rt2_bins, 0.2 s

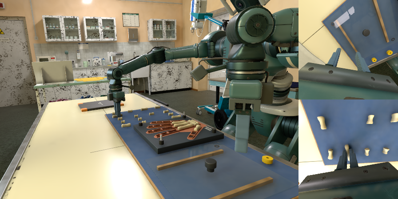R 581 -332 755, 1 1 -100, -17 99 1, 9. L 488 384 869, 0 0 -100, -72 -69 0, 46. Base. Camera 783 657 1034, -35 -91 -21, -93 37 -4

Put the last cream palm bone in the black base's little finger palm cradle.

0 128 129 131 128 128 128 241 128 128 128 128 128 128 148 128 128 128
